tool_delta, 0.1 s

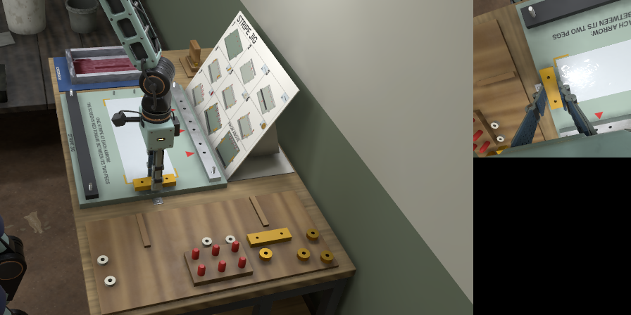R -92 895 995, 0 100 0, -32 0 95, 29. Base. Camera 943, 7 63 77, 99 -12 0

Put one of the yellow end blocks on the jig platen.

R500500505500500500471
